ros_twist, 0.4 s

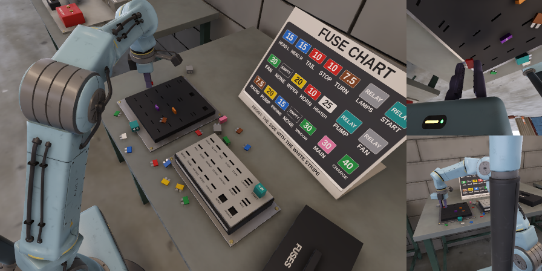R 476 325 71, 0 0 -100, -43 -90 0, 18. Base. Camera 251 -274 585, 37 51 -78, 82 -57 2

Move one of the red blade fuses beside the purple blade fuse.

twist: {linear: {x: -0.098, y: -0.054, z: -0.068}, angular: {x: 0.01, y: 0.00, z: 0.97}}
gripper: {position: 0.013}
cmd_vel: {linear: {x: 0.000, y: 0.000}, angular: {z: 0.000}}
